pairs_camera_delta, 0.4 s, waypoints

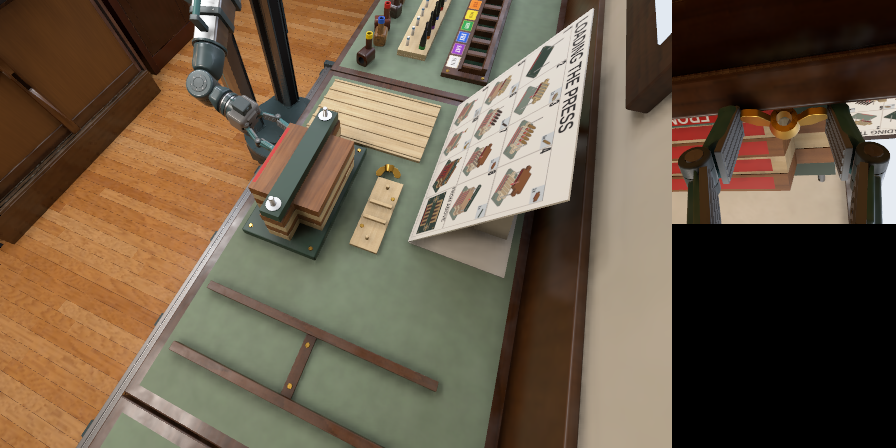R -140 -214 753, 83 56 -3, 54 -80 25, 56. Base. Camera 580, -4 -45 -89

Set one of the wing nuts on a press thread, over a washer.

position x=+0 y=-13 z=-25 rotation rx=-0.4 ry=-8.5 rz=+4.3 grip=-9 | base forward=+0 left=+0 turn_left=+0.0
